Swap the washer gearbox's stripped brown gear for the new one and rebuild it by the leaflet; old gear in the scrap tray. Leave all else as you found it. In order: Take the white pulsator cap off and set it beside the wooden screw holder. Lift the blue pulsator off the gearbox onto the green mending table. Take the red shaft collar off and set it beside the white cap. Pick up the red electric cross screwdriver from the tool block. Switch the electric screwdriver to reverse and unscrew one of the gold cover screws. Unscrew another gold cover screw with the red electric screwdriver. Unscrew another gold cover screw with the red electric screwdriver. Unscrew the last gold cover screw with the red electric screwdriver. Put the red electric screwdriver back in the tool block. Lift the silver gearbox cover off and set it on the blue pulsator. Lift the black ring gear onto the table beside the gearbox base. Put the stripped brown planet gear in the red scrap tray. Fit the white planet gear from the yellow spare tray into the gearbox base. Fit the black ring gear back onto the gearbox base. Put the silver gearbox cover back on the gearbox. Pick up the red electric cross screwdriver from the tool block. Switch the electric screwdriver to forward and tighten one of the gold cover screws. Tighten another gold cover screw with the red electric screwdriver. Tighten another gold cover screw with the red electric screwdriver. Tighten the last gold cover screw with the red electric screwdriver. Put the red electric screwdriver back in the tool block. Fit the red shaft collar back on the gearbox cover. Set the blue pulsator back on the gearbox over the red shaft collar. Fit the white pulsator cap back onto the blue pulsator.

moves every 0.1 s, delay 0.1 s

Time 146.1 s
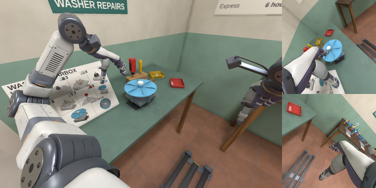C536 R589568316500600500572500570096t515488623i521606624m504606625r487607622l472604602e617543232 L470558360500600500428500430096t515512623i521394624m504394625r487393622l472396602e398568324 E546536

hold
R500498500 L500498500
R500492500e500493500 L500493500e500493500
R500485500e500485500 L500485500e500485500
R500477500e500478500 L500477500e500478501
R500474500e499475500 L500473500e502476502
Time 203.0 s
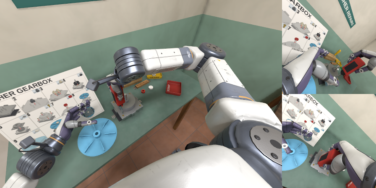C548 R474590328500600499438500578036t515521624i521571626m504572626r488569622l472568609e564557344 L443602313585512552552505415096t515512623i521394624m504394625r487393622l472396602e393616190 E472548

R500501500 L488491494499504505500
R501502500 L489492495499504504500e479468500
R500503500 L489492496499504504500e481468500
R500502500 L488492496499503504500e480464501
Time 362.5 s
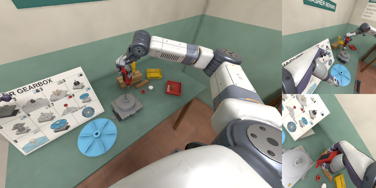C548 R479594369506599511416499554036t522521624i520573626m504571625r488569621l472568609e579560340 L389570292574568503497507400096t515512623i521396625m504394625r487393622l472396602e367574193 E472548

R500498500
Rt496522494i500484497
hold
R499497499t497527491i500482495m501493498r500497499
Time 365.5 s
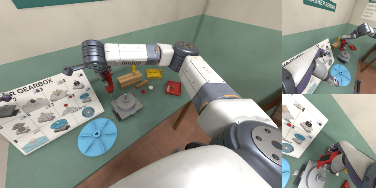C548 R455594353513599506456501590036t515521625i521572626m504572626r488571622l472568609e541556345 L389570292574568503497507400096t515512623i521396625m504394625r487393622l472396602e367574193 E472548

hold
R500501500
R500503500
R500505500
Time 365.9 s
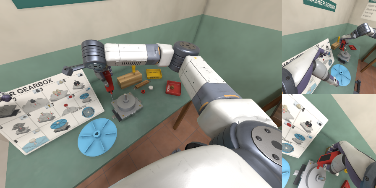C548 R455594353513599506455501590036t515521624i521572626m504572626r488571622l472568609e541556346 L389570292574568503497507400096t515512623i521396625m504394625r487393622l472396602e367574193 E472548

R500506500
hold
R501506500
R501507500499501499500
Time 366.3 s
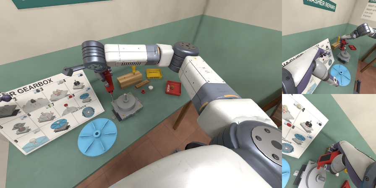C548 R455594353513599506455500590036t514521624i521571626m504572626r487572622l472568609e541556346 L389570292574568503497507400096t515512623i521396625m504394625r487393622l472396602e367574194 E472548

hold
hold
hold
hold
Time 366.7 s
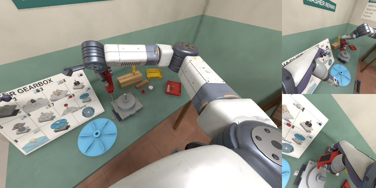C548 R455594353513599506456501590036t514520624i521571626m504572626r487572622l472568609e541556346 L389570292574568503497507400096t515512623i521396625m504394625r487393622l472396602e367574194 E472548

hold
R501507500
R500507500500501500500
hold
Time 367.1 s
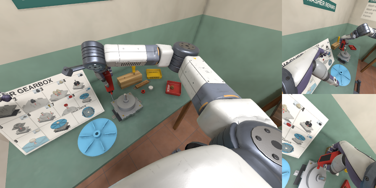C548 R455594353513599506456500590036t514520624i521571626m504572626r487572622l472568609e541556346 L389570292574568503497507400096t515512623i521396625m504394625r487393622l472396602e367574194 E472548

Rt502533489i499483496r501493498
R501507501
hold
hold
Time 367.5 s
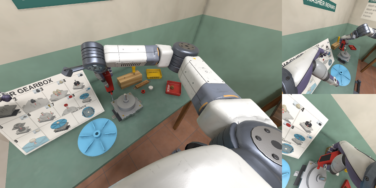C548 R455594353513599506457500590036t514521624i521571626m504572626r488572621l472568609e541556346 L389570292574568503497507400096t515512623i521396625m504394625r487393622l472396602e367574194 E472548

R501507500
hold
hold
R501507501
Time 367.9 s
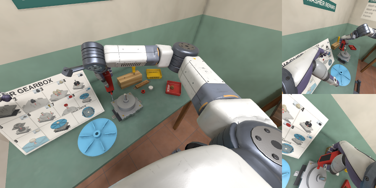C548 R455594353513599506457500590036t514521624i521571626m504572626r488572621l472568609e541556346 L389570292574568503497507400096t515512623i521396625m504394625r487393622l472396602e367574194 E472548

hold
R501507501499501499500
hold
hold
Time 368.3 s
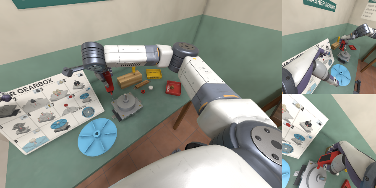C548 R455595353513599506457500590036t514521624i521571626m504572626r488572621l472568609e541556346 L389570292574568503497507400096t515512623i521396625m504394625r487393622l472396602e367574194 E472548

hold
hold
Rt503533489m500491497r501494498
hold
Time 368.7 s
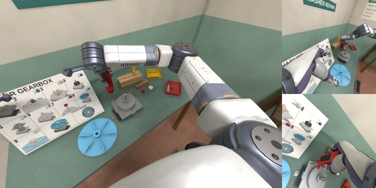C548 R455595353513599506458500591036t514521624i521571626m504572626r488572621l472568609e540556346 L389570292574568503497507400096t515512623i521396625m504394625r487393622l472396602e367574194 E472548

hold
hold
hold
R501507500
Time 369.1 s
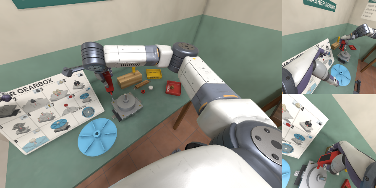C548 R455595353513599506458500591036t515521624i521572626m504572625r488572621l472568609e540556346 L389570292574568503497507400096t515512623i521396625m504394625r487393622l472396602e367574194 E472548

hold
hold
R501507501
hold
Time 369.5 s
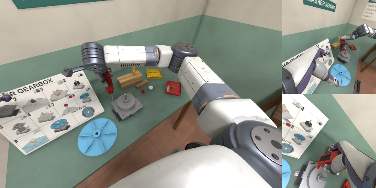C548 R455595353513599506458500591036t515521624i521572626m504572625r488572621l472568609e540557346 L389570292574568503497507400096t515512623i521396625m504394625r487393622l472396602e367574194 E472548

hold
R501507501
hold
hold
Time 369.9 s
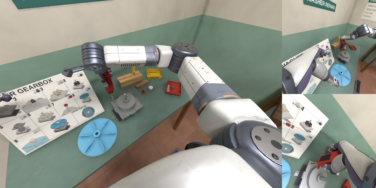C548 R455595353513599506458500591036t515521624i521572626m504572625r488572621l472568609e540557346 L389570292574568503497507400096t515512623i521396625m504394625r487393622l472396602e367574194 E472548

hold
R501508500499501499500
hold
R501507501
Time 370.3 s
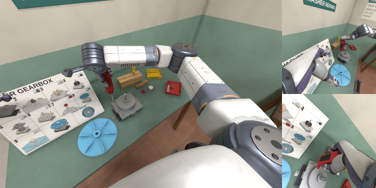C548 R455595353513599505458501591036t515521624i521572626m504572625r488572621l472568609e540557346 L389570292574568503497507400096t515512623i521396625m504394625r487393622l472396602e367574194 E472548

R502507501500501500500
hold
hold
R501507501
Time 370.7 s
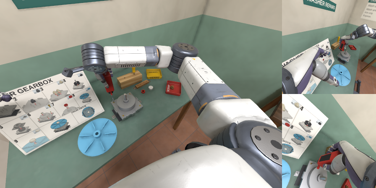C548 R455595353513599506459500591036t515521624i521572626m504572625r488572621l472568609e540557346 L389570292574568503497507400096t515512623i521396625m504394625r487393622l472396602e367574194 E472548

hold
Rr500495499
R501507501
hold
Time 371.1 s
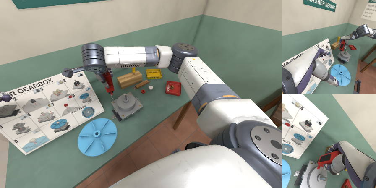C548 R455596353513599506458500591036t513521624i521571626m504572625r488573621l472568609e540557346 L389570292574568503497507400096t515512623i521396625m504394625r487393622l472396602e367574194 E472548

R501507501499501499500t507533489
hold
Rt513535489i499487497r500493499
hold
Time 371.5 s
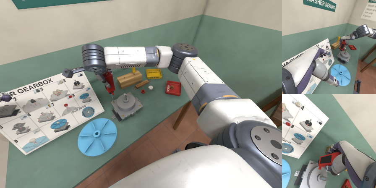C548 R455596353513599506458500591036t506518623i521567625m505571625r489575621l472568609e540557346 L389569292574568503497507400096t515512623i521396625m504394625r487393622l472396602e367574194 E472548

R499500502500500500500t518537489i499491498
hold
Rt519538488m499493498r499493499
hold
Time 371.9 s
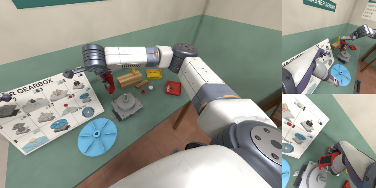C548 R455596353512599507456499590036t507518624i521567625m505571625r489575621l472568609e541557345 L389569292574568503497507400096t515512623i521396625m504394625r487393622l472396602e367574193 E472548

Rt520538488i499490497
R500501501499500500500t520536489i499491497
R500500500499493500500t521533490i499492498m499494499
R500500499500487500500t521532491i499493498r499494499
R500500499500483500500t519530492
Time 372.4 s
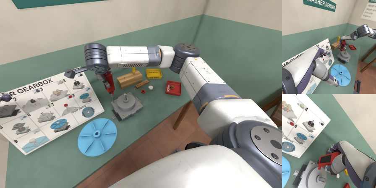C548 R455596353512599507449500586037t511518624i521569625m504572625r488574621l472568609e542557346 L389569292574568503497507400096t515512623i521396625m504394625r487393622l472396602e367574193 E472548

R500500498500481500500t516529492m500494499
R500500498500481500500t513527493i499489498
R500500498500481500500t510526493r500496499
R500500498500480500500t506524493i500486497m500494498
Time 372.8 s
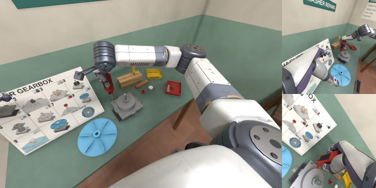C548 R455595352510599510428500570036t521521624i520573626m504572626r487571621l472568609e549558346 L389570292574568503497507400096t515512623i521396625m504394625r487393622l472396602e367574193 E472548

R500500498500482500500t503522494i500484496e513501499
R501499499500489500500t498522494i500483496r500500501 Le500500500
R500497500e503498500
R500495500t495521494r500500501e500497500
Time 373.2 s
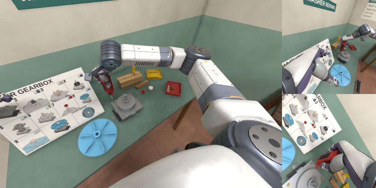C548 R455596352508599512415500553035t524522624i520574626m504571625r488569621l472568609e554559345 L389570292574568503497507400096t515512623i521396625m504394625r487393622l472396602e367573193 E472548

R500493500e501494500 Le500500500
R500495499t496521494r500498500e500495500
Le500504500
Rt496522494m501494498r500497499
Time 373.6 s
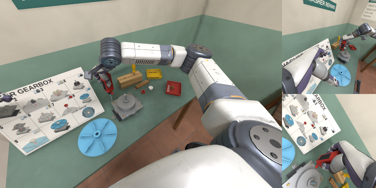C548 R455595352508599512416500554036t521522624i520573626m504572626r487570621l472568609e554559345 L389570292574568503497507400096t515512623i521396625m504394625r487393622l472396602e367574193 E472548

hold
hold
Rt496522494i500485497
hold
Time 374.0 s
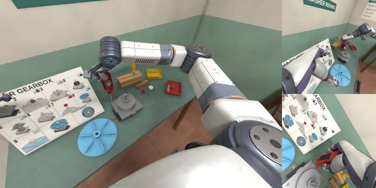C548 R455594352508599512416500554036t519521624i520573626m504572626r487570621l472568609e554558345 L389570292574568503497507400096t515512623i521396625m504394625r487393622l472396602e367574193 E472548

hold
hold
R502489505t497525493i500484496m500493498
R503481511500501500500t497527492r501496499
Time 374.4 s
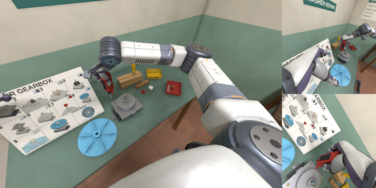C548 R455594352508599512416500554036t517521624i521572626m504572626r487571621l472568609e554558345 L389570292574568503498507400096t515512623i521396625m504394625r487393622l472396602e367574193 E472548

R506482525501506500500i500483496m500492497
R508491537501511500500i500484496e503493500
R510498547501513500500e503495500
R511500551501513499500e501497500
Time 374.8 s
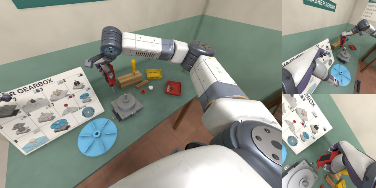C548 R458589363509599512421500561036t516521624i521572626m504572625r488572621l472568609e555556346 L389570292574568503497507400096t515512623i521396625m504394625r487393622l472396602e367574194 E472548

R512501553501513499500e498499501
R512500553502514499500e496498500
R511500553502514500500e493499501
R511500552502514499500e490498500
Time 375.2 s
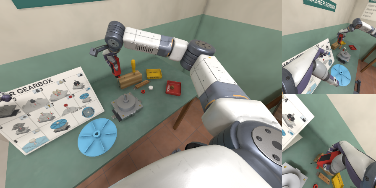C548 R462589383512599511433500575036t516521624i521572626m504572625r488572621l472568609e554555345 L389570292574568503497507400096t515512623i521396625m504394625r487393622l472396602e367574193 E472548

R511500548502514499500e486498501
R510500544502514499500e486497500
R508499537502510500500
R506499529501505500500
